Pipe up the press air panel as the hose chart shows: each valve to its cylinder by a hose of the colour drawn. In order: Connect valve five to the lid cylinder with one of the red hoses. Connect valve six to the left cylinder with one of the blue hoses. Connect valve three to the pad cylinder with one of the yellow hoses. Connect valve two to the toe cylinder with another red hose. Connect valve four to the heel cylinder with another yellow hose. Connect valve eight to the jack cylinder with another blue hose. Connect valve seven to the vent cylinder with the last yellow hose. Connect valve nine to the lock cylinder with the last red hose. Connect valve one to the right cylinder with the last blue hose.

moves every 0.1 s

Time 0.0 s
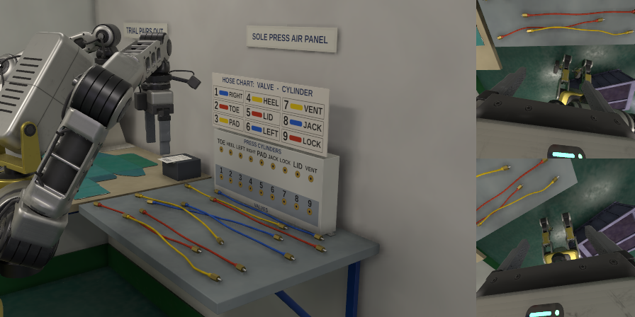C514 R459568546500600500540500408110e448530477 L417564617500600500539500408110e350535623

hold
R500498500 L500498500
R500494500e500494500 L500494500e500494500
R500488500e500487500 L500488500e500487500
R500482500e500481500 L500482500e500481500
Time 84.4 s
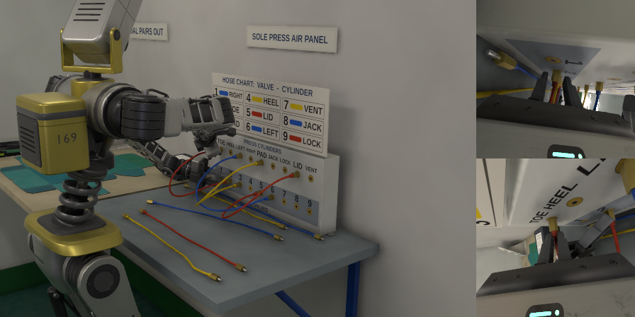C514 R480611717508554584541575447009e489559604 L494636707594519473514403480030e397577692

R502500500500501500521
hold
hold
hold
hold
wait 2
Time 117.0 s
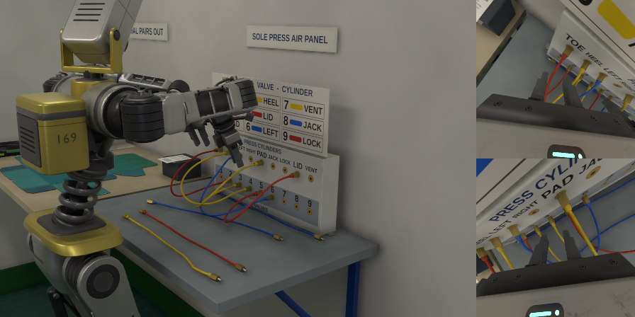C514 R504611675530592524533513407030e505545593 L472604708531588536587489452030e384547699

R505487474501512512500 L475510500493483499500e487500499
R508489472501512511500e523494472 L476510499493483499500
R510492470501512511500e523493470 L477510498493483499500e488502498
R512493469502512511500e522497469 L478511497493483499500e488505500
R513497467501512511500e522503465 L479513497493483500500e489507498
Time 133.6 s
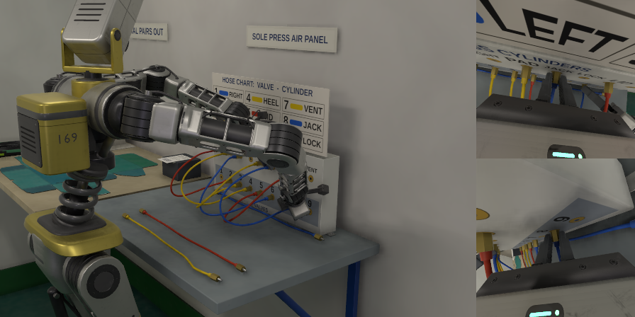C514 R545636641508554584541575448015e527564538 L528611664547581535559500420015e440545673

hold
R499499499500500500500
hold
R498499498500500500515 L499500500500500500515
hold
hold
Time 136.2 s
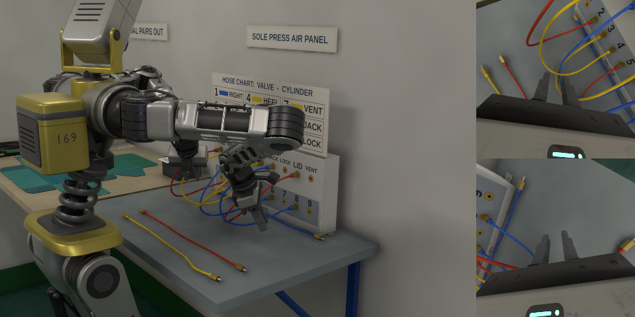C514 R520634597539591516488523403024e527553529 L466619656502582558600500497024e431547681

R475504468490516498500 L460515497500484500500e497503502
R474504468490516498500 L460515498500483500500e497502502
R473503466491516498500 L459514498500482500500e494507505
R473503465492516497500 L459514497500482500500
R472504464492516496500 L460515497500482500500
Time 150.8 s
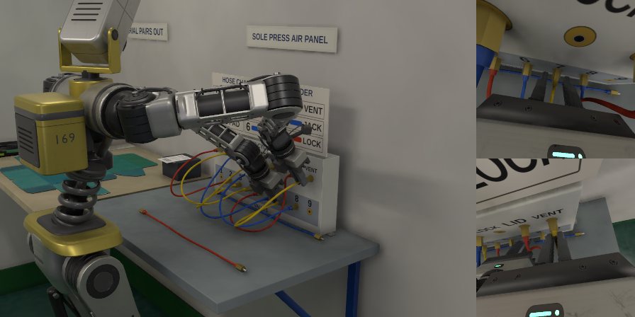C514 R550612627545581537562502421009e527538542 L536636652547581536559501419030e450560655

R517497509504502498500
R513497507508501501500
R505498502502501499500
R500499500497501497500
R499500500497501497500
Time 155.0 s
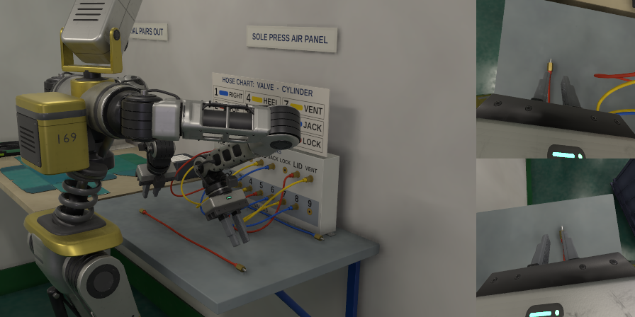C514 R506636570539581457426500433024e527556547 L432635663470582549585500552024e418555690

R492519493500511499500 L481520511501488503500
R496516496500507499500 L489517506501492502500
R499510499500503500500 L496511503501496500500
R500505500
hold
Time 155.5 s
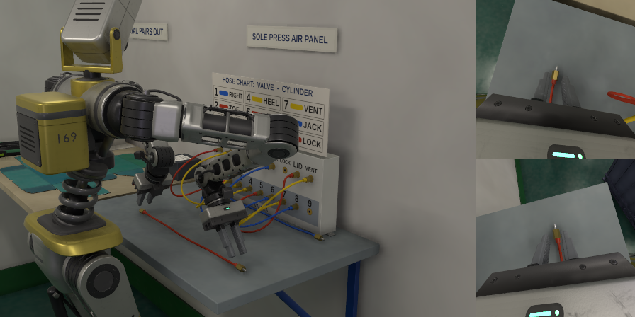C514 R504642568536581453420500439024e527561548 L428641666464580547579500561024e414559691

R500500500500500500500
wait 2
R501509498 L499511503
R503518496500499500500 L497521505499499500500
R504520495 L496522505
R503516497 L497517504
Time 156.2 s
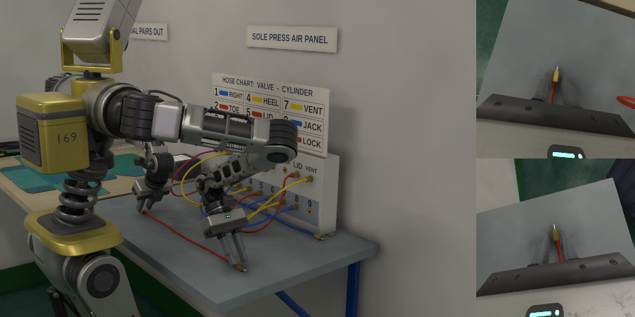C514 R505648567536581453421500439024e526564548 L427648667463581546579501562024e414563691

R501509498 L498510502
hold
hold
R500501500500500500476 L500501500500500500476
hold
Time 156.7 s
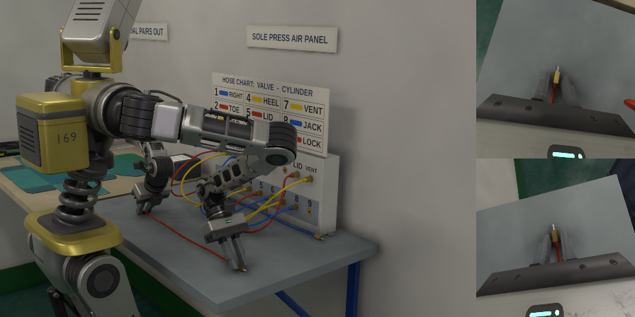C514 R505650566536581453421500439015e526565548 L427650668464581546579500562016e414564691

hold
hold
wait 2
R501490501501499500500 L500493500499501500500
R501478503502497500500 L500484500499503499500
R503465508504494501500 L503474500500506499500
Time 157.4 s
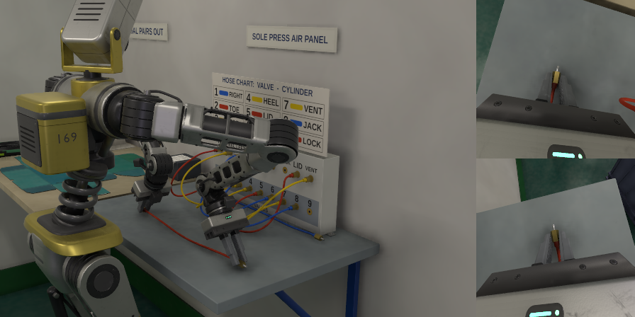C514 R506646567537581455422501437015e527563546 L427647668465581546580500560015e413562692

R506459512505491501500 L505468499500510499500
R511461517508488501500e504468485 L511466497499513499500
R515467519510485500500 L516467496499514499500
R519476520511484500500 L520471495500514499500
R520483519511484500500 L523475494500514499500
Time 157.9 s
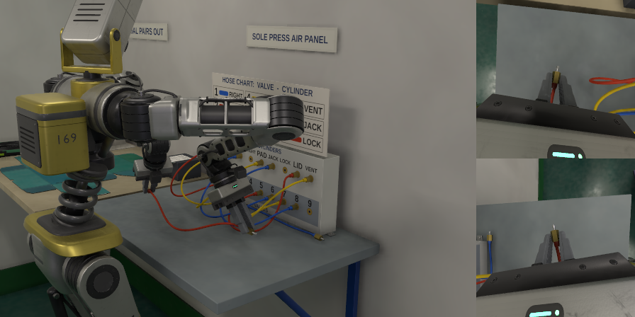C514 R512627576544587478439511422015e528548537 L433630666478582552591499541015e414551693

R521490519511484500500 L525479494500514499500
R521493518511484499500 L527481494500514499500
R521496518511484499500e495504466 L528482493500513500500
R522499517511484500500 L530483492500513500500
R523502516511484500500 L531485492500513500500
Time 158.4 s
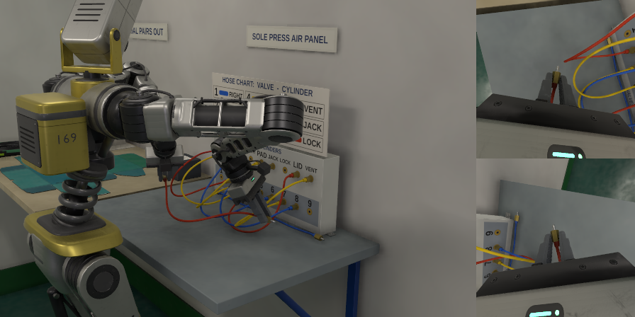C514 R524624585547588509464528411015e525547520 L447620662492583556599498516015e420543689

R522502516511483500500 L532486492500513499500
R520504516511483500500e491509471 L533487491500514499500
R521505517511484500500e492509476 L535488491501514499500
R520506516511484500500e492506483 L537488491501514500500
R520507517511483500500e494504488 L539489490500515500500
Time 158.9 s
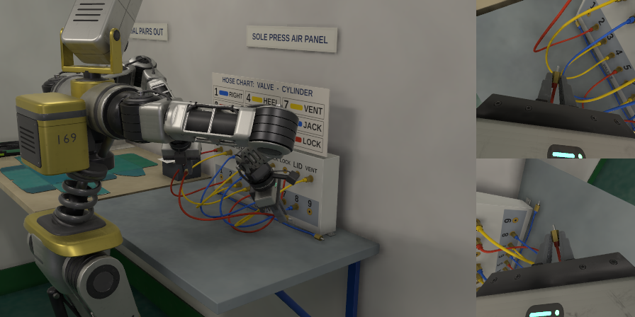C514 R535626594540583539491546412015e521550507 L466613657507582557600498491015e428538683

R518507517511483500500e495508492 L541489490500516499500
R517508518511484500500e498509497 L542490489500516499500
R516509519511484500500e501506502 L545491489501517500500
R514509520511483499500e504505509 L548492488501518500500
R511509521511484499500e507503516 L551493488501519500500
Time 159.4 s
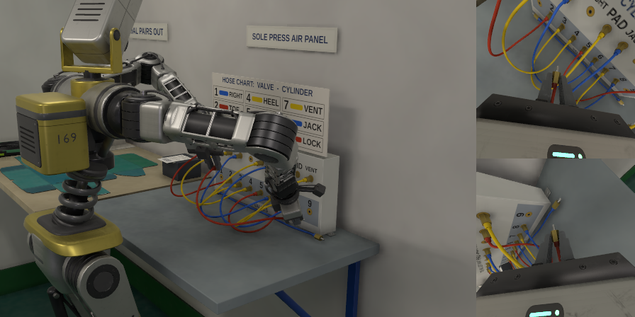C514 R544631603524572565517562424015e521553507 L489608651524582553592498462015e435535675

R509508521510486499500 L551494488501520500500
R505505522510488498500 L551496489501520500500
R501503523509490497500 L551499490500520500500
R496504524508492496500 L550503492500519500500
R493503525507493496500 L546506495501518500500
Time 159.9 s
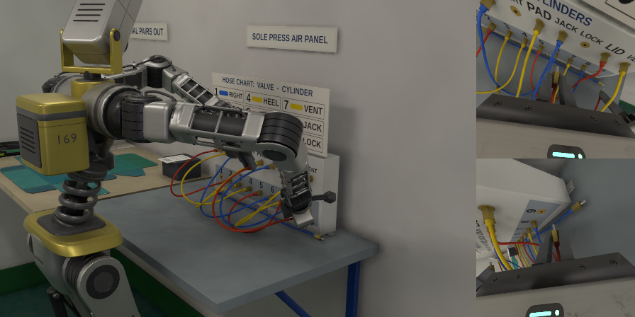C514 R546634615512559580535573441015e525556517 L516606645540581542573499432015e443538667

R493504523505495497500 L537511499501515500500
R496503521503497497500 L528512503500511500500
R501503514 L517509506
R505501508 L510504506
R504500504 L504501503
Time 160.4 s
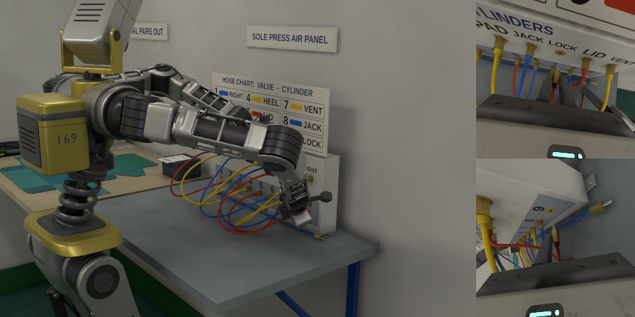C514 R546636624510554583541574447015e525562523 L530611646546581536561500421015e446543663

R502500502 L502500502
hold
R501499500
hold
hold
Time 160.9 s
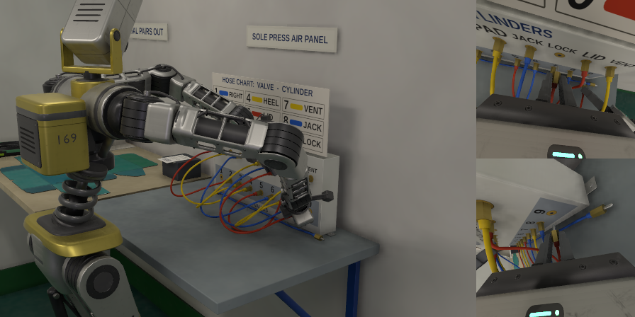C514 R546635625510555583541574446015e526561524 L530611647546581536561500421015e446543663

hold
hold
R504501503 L503500503500501500500
R509501506501499500500 L507500507
R510500507 L508500508500501500500
R509499507500500500500 L508500506
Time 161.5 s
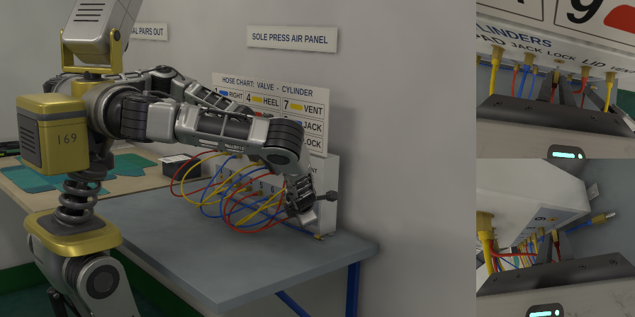C514 R550636627509554584541574447015e527560528 L533611649547581535560500420015e446544663

R508499506 L507500505
R507500505 L507500505
R507500505 L507500506
R506499505 L506499505
R506499504 L506500505
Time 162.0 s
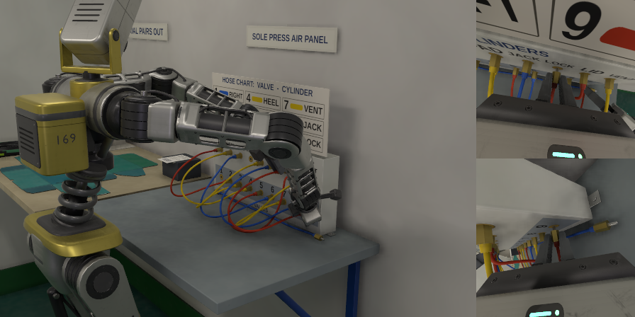C514 R552636629509555583541574447015e527558533 L535610651546581535560500420015e447546661

hold
hold
hold
R509498506501502499500 L507500507501500498500
R514498508502503498500 L510500511501500497500
R517497510505503500500 L513500514499500494500
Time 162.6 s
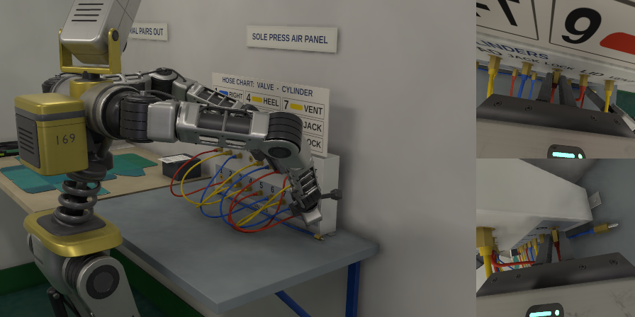C514 R553636629509554584541574447015e527558535 L536611652547581535560500420015e448546661

R520496511506504501500 L515500517498500493500
R520496511501504497500 L514500516504500497500
R520496510496504492500 L512500515509499502500
R519496509500504496500 L512500515504499498500
R516496508507503503500 L511500514497500493500
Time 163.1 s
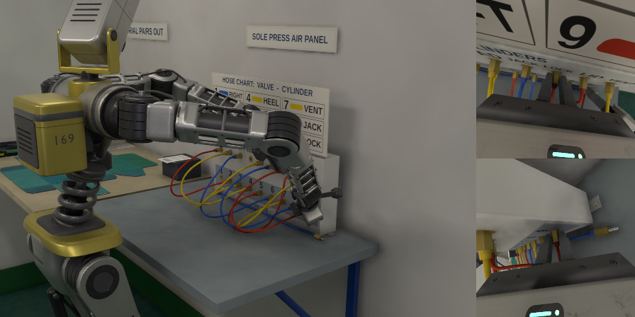C514 R554636630510555583542574447015e527558536 L537611652547581536560500420015e448547660

R508497504505502502500 L505500507498500496500
R500499499498501498500 L499500500502499502500
R498499498497500497500 L498500499
L498500499502500501500
hold
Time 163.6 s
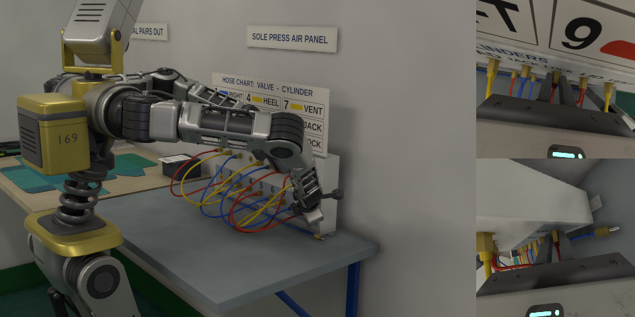C514 R554636630509554584541574447015e528558535 L537611652547581535560500420015e448546662

hold
R499499498500500500515 L498500499500499501515
L498500499
hold
R499500500
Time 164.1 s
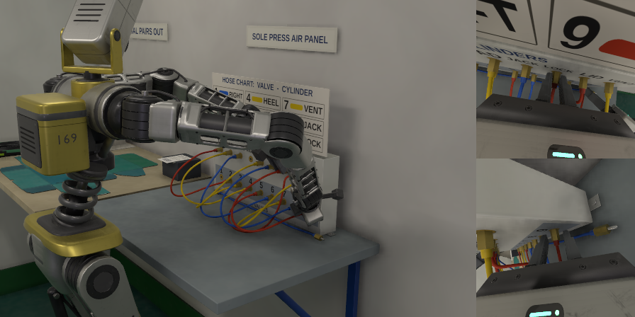C514 R554636629510554584541574447030e527557534 L537611652547581536560500420016e448546661

hold
hold
R501496495 L499494499
R503489487 L496483496
R505484480499502500500 L489475498498498500500
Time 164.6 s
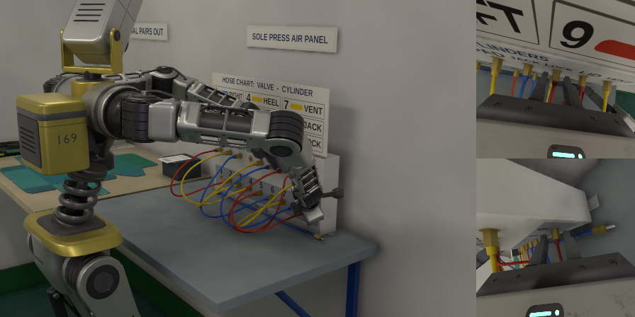C514 R554633627510554584541574447030e527555532 L536607651547581535560500420030e447544662

R504486476498506502500 L480475504494493501500
R502491478497509504500 L473480513490489502500
R501495483497510506500 L469485519488488502500
R500498487496511506500 L467489524486487501500
R499501490496511506500 L466492527486486501500
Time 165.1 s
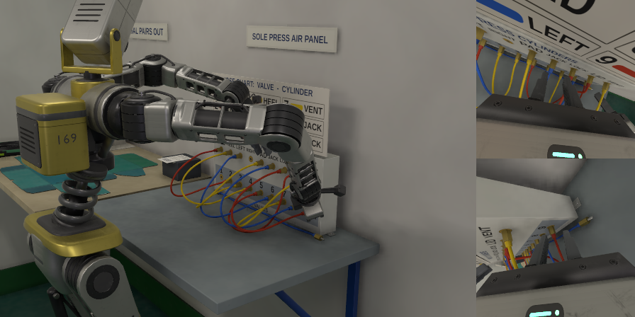C514 R555629617518559578527574438030e526551521 L522597659539588528574489433030e436537674

R498502491496511507500 L466495528486486501500e468494528
R498502492496510508500 L467497529487486501500e466496526
R498502494495510508500 L467497530487486501500e465502525
R498502495495510509500 L467499530487486500500e465506523
R498503495495510510500e501497503 L468501531487486500533
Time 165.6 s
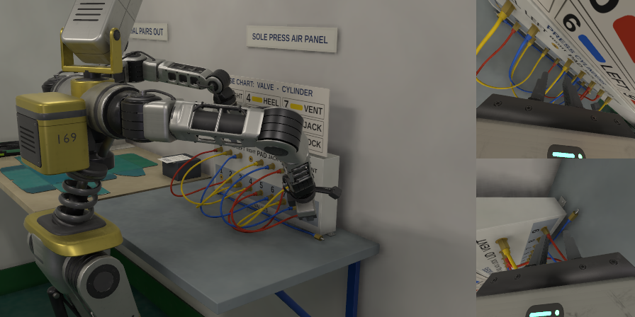C514 R554630613523568569503571429030e525552518 L504595674532593515588476459030e418536689

R498502496495510510500e501499503 L468503531487486500500
R498501497495509511500e501498503 L470504532487486500500
R499501497496509512500 L471505532488485500500
R500501498496509512500e501500504 L472506531488485500500
R499502498496509513500 L473508530488485500500
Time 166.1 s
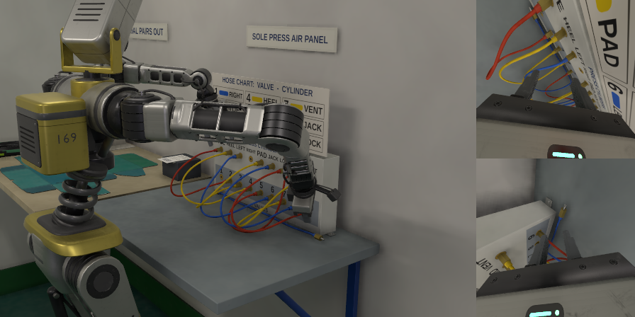C514 R553631611519578560476562426030e525551519 L488598691530595501595470490063e400541697

R499501498496508514500 L475510529488485500500
R501500499497508515500 L477512528489485500500
R501501499498509515500 L478514527489485499500
R501502500498509515500 L480514527489485499500
R502501500499508515500 L482515525488485500500
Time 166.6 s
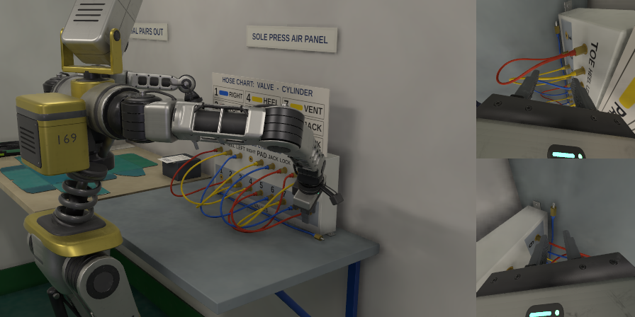C514 R553631611506584554449549429030e526552522 L476604706533594489593470523063e388547699

R503501500500508516500 L484517523488485500500
R504501500500509516500 L486519521489485499500
R503501501500508515500 L488519520489485499500
R504501502501508515500 L490521519489485499500
R506502501501509515500 L492522518489484499500e501509500
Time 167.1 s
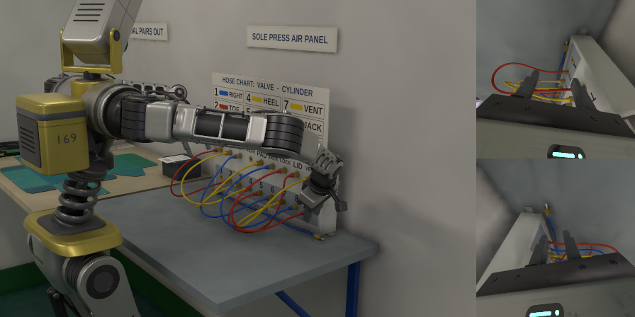C514 R555632611489583555428531438030e526556525 L469614718538590479582478553063e384554699

R506503501502508514500 L494523516489484499500
R507504502502508513500 L496524514489485499500
R508506501502508513500 L498527513489485498500
R509506502502508513500 L500527512489485498500
R510509502502509513500 L502529511489485498500
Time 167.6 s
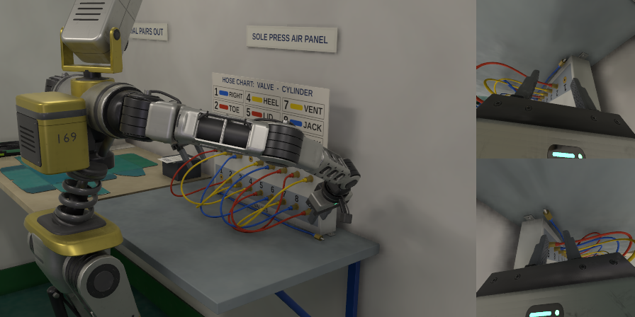C514 R559634612478577560414513451030e526562530 L467627725547584473562491578063e387561698

R510511503502509512500 L505531510489485497500
R509514502502507510500 L507529509491487497500
R507515502502505507500 L507523507495491498500
R504512502501503504500 L506514505498495498500
R502506501 L504507503499497499500
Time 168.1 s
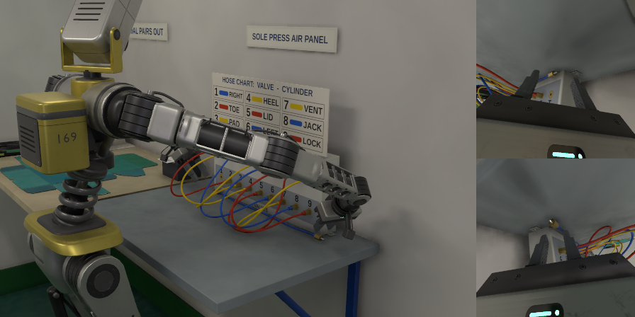C514 R563641613473570566408500462030e525571539 L471640729556578471546500589063e395571695

hold
hold
hold
hold
R498510505500498500500
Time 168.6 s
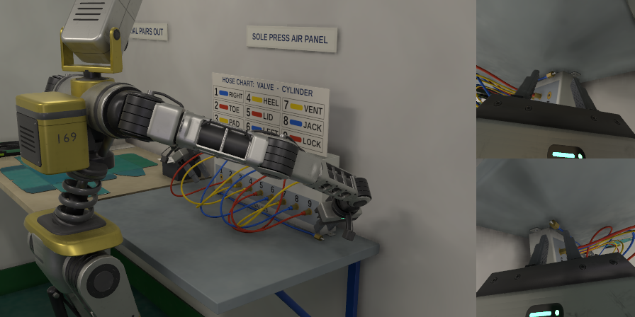C514 R563641613473570566408500462030e525571540 L471641730556578472545500590063e396572695

R496519510500497500500
R494521512
R496516509
R498509504
hold
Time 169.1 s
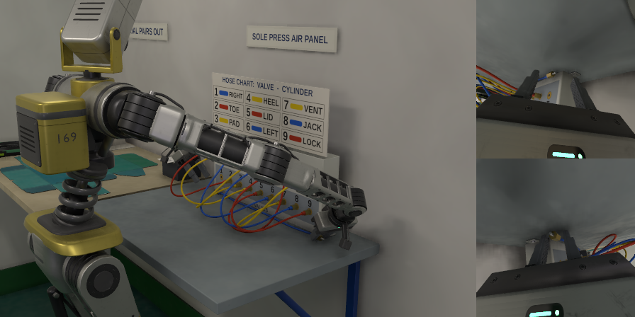C514 R561649617471570565409500460030e522578549 L471641730556578472545500589063e396572695

hold
R500500500499499499470
hold
R500501501500500500500
hold
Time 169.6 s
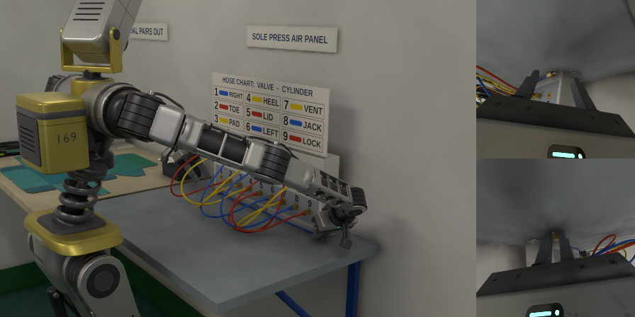C514 R561649617471571565409500459015e522577550 L471641730556578472545500589063e396572695

hold
hold
R492500503502500501500
R483498506504500502500
R476497509506500503500
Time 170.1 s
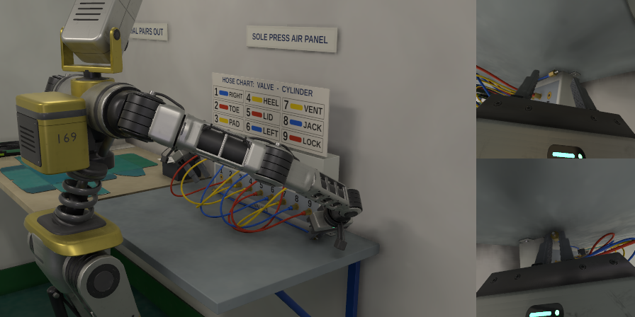C514 R557649619470568567409500459015e522577546 L471641730556578472545500589063e396572695

R474496512507500503500
R478498512507500503500
R484499510505500503500
R491500506
R496500503501500500500
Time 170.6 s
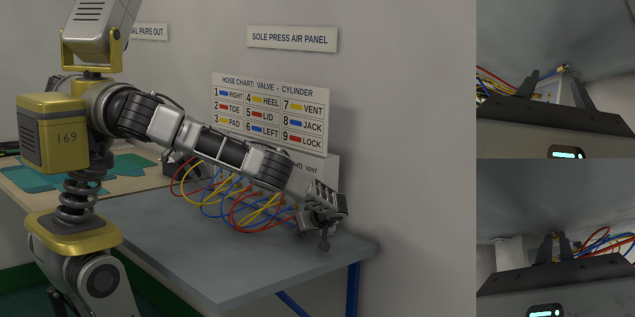C514 R548648624467561573409500459015e522578540 L471641730556578472545500589063e396572695

hold
hold
L503506498
L506512496
L508517494
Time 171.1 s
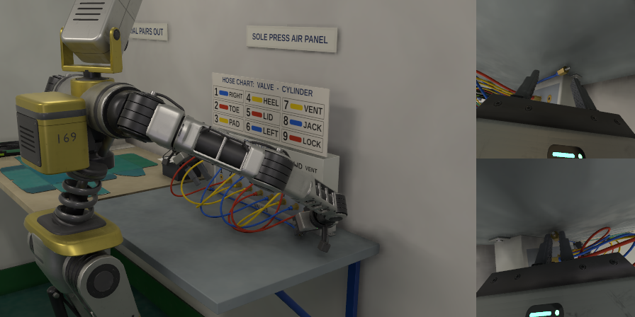C514 R548648624468561573409500459015e522579540 L473644729556578472545500589063e398573694

L508517495
L506513496
L504510498
L502505499
hold
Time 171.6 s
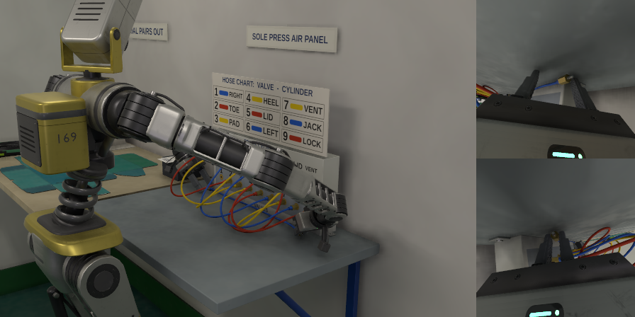C514 R548648624468561573409500459015e522579540 L475649727556578472545500589063e403577691

hold
L500500501500500500472
hold
hold
hold
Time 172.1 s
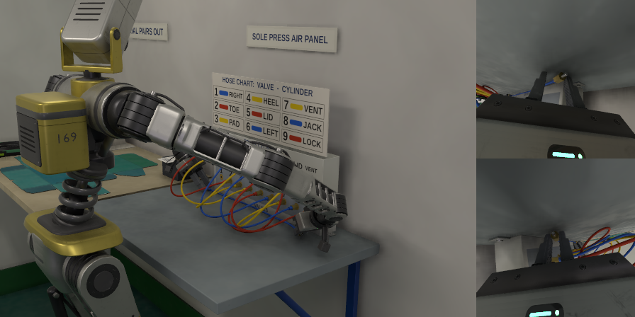C514 R548648624468561573409500459015e522579540 L475649727556578472545500589035e404577690

L500500500500500500465
hold
hold
R500500500
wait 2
R498492493502500501500 L498493492497500493500
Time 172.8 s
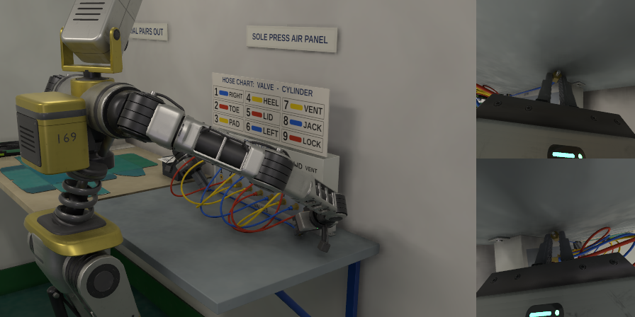C514 R548648624468561573409500459015e522579540 L475649727556578472545500589015e404577690

R495486485504500502500 L494486484495500488500
R490487475504500502500 L487485476495500488500
R485494469 L483490469496500492500
R479498465501499501500e497488459 L477495463498501496500
R472500462 L469497461499503498500e451487501
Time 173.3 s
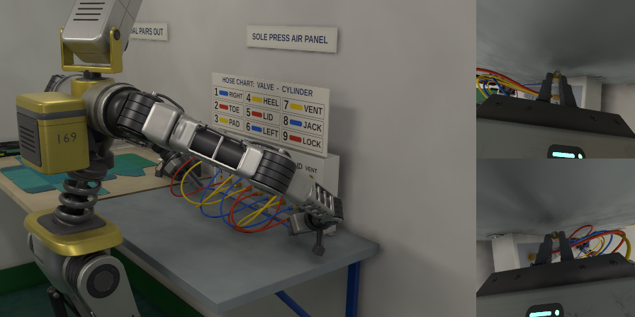C514 R541644611466557575409500459015e522574522 L468644714567566467545499589015e378576694

R466500462501497500500 L462499461499505500500
R462500463500495500500 L458500462499508500500
R461500465499494500500 L456501463500510500500
R460500466497494499500 L455500465500512500500
R459500467495493497500 L454501466500514501500
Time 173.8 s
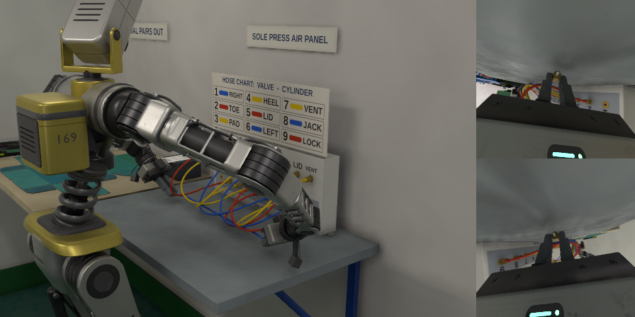C514 R521644592461558572412500452015e516568503 L446644694562566457557499582015e357568692

R459501467493492496500 L454501467500515501500
R462504470493492496500 L458504469502515503500
R467508474493493496500 L464509473505514505500
R475511480494494497500 L473512479507512507500
R484512487496496497510 L482513486508509508510
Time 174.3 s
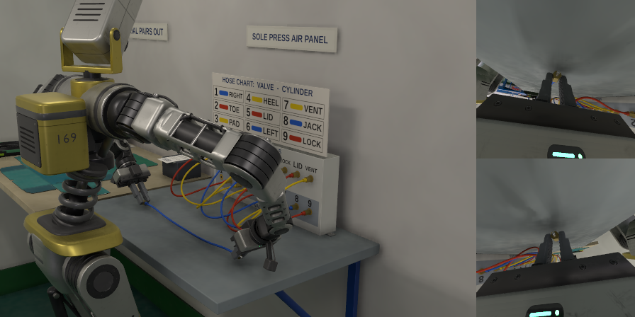C514 R503647578458569559419500441015e511561493 L425647679545573448576499565015e347562689

R491510493498497498509 L490509493506506506509
hold
R499499499495499497500 L499499499504501504500
R499494500489500493500 L500494498510500509500
R499492501486500490500 L501492498514500512500
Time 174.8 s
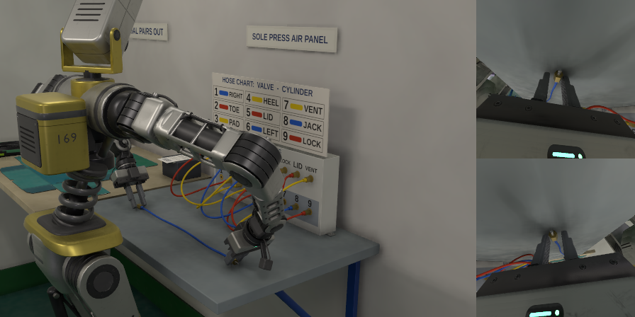C514 R500648576461577551421500439024e511560493 L422648677534583455580500561024e347561689

R499494501485500488500 L501493499516500512500
R500496501485500488500e508496510 L501496500516500512500
R500496501485500488500 L501496500516500512500
R500496501485500488500 L501496500515500512500
R500497501485501488500 L501496499515499512500
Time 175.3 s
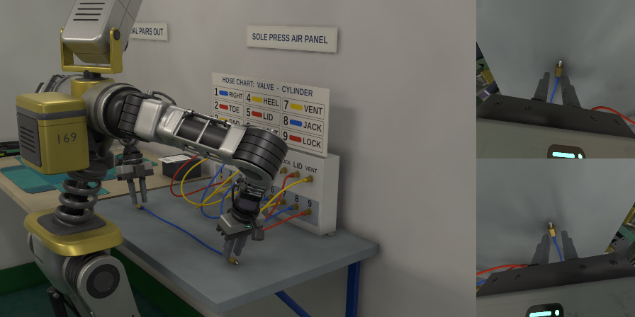C514 R499646576479594527421500439024e515559499 L423646677514597481580500560024e350561691

R500497501485501488500 L501497499516499512500e522507509
R500497501485500488500 L501497499516500513500
R500497501485500488500 L501497500516500513500
R500497501485500488500e514505538 L500497499515500512500
R499498501485500488500 L500497499515500512500
